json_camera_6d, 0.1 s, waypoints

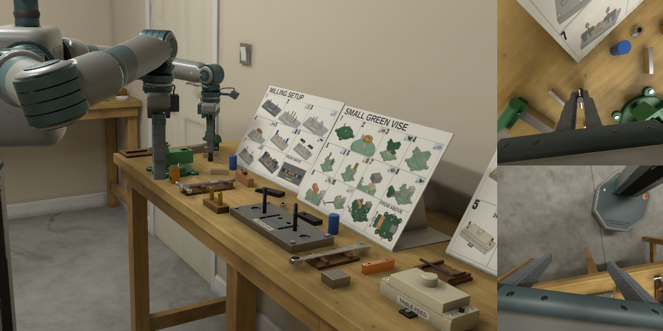R -199 0 1329, -3 97 26, -17 -26 95, 128. L -133 -61 2114, -2 97 25, -8 25 -96, 15. Base. Camera 535, 2 -97 -26
{"right": {"position": [-0.199, 0.000, 1.329], "rotation": [-0.985, 0.020, -0.172, -0.172, -0.257, 0.951], "gripper": 0.128}, "left": {"position": [-0.133, -0.061, 2.114], "rotation": [0.997, 0.042, -0.072, -0.080, 0.251, -0.965], "gripper": 0.015}, "base": [0.000, 0.000, 0.000]}

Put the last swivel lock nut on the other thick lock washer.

{"right": {"position": [-0.199, 0.000, 1.328], "rotation": [-0.985, 0.021, -0.172, -0.172, -0.257, 0.951], "gripper": 0.128}, "left": {"position": [-0.132, -0.109, 2.102], "rotation": [0.997, 0.039, -0.074, -0.081, 0.252, -0.964], "gripper": 0.000}, "base": [0.000, 0.000, 0.000]}
